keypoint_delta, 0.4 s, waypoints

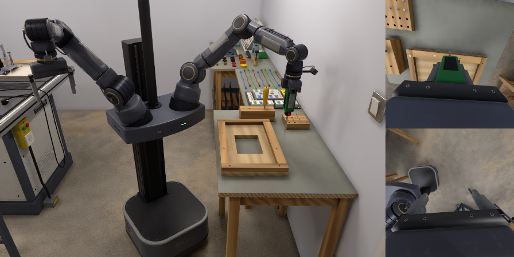R -498 409 989, 0 100 0, -83 0 -56, 110. L 419 565 1210, 0 100 1, -1 1 -100, 42. Base. Camera 810, -1 49 87, 100 2 0

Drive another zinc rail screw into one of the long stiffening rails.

R499500500501500500501501500 L457499445499500509499500489 B500500500
